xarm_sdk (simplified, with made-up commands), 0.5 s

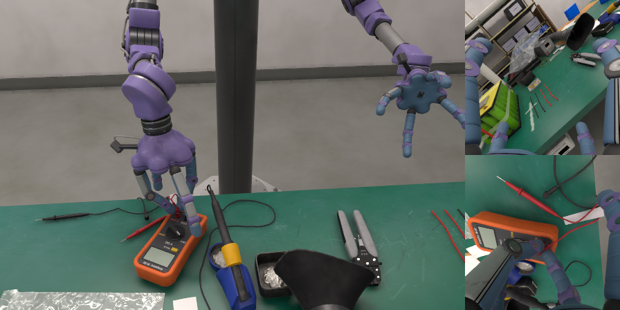R 672 -321 68, 25 7 -97, -26 97 0, 1, tips 0 -10 179, 115 0 177, -1 11 179, -115 0 177. L 626 316 156, 89 -46 -7, -45 -88 13, 195, tips 0 110 179, 110 0 179, 0 -110 179, -110 0 179. Camera 1329 -363 723, -76 20 -62, 25 97 0
right.set_servo_cartesian([672.1, -321.2, 67.8, 179.9, 14.9, -165.2])
right.set_gripper_position(2)
right.move_thumb(0.0, -9.5, 178.8)
right.move_index(115.3, 0.0, 176.7)
right.move_middle(-0.8, 10.6, 178.9)
right.move_ring(-115.3, 0.0, 176.9)
left.set_servo_cartesian([625.6, 315.7, 156.1, 118.8, -81.6, 34.1])
left.set_gripper_position(850)
left.move_thumb(0.0, 109.8, 178.8)
left.move_index(109.9, 0.0, 178.8)
left.move_middle(0.0, -109.9, 178.8)
left.move_ring(-109.9, 0.0, 178.8)

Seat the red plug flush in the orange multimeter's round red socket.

right.set_servo_cartesian([672.2, -320.8, 64.4, 176.9, 12.4, -165.1])
right.set_gripper_position(0)
right.move_thumb(0.0, 13.0, 164.0)
right.move_index(115.4, 0.0, 176.6)
right.move_middle(0.2, -21.4, 155.9)
right.move_ring(-114.8, 0.0, 177.4)
left.set_servo_cartesian([625.6, 315.7, 156.1, 118.8, -81.6, 34.0])
